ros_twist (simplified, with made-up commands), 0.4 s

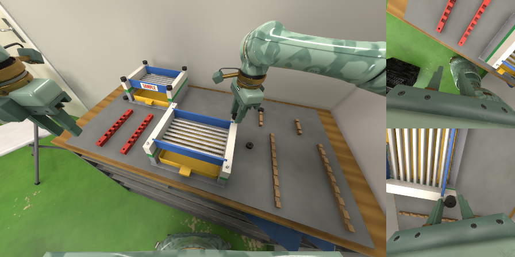R 502 -149 145, 0 1 -100, 99 11 1, 35. L 375 301 220, 1 0 -100, -2 -100 0, 36. Base. Head 0 50. Camera 183 0 456, 64 0 -77, 0 -100 0

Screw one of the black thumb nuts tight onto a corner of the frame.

right_twist: {linear: {x: 0.000, y: 0.000, z: 0.001}, angular: {x: -0.01, y: -0.01, z: 1.97}}
right_gripper: {position: 0.035}
left_twist: {linear: {x: 0.000, y: 0.000, z: 0.000}, angular: {x: 0.00, y: 0.00, z: 0.00}}
left_gripper: {position: 0.036}
cmd_vel: {linear: {x: 0.000, y: 0.000}, angular: {z: 0.000}}
head: {pan: 0.00, tilt: 0.00}
